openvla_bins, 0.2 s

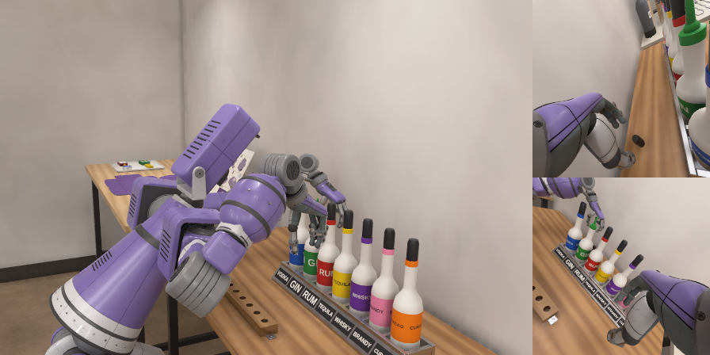R 91 157 1149, -2 98 21, 74 -13 66, 52, tips 15 14 125, 24 81 125, 7 81 126, -10 41 66. L 227 155 1707, -2 98 21, -86 -13 50, 51, tips 15 -14 124, 24 -80 125, 6 -80 125, -10 -40 66. Base. Camera 703, 2 -98 -22

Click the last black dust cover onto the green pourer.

128 128 128 128 128 128 138 128 128 128 128 128 128 128 128 128 128 128 128 143 159 133 128 133 128 137 128 128 128 128 128 128 128 128 128 128 128 128 128 128 128
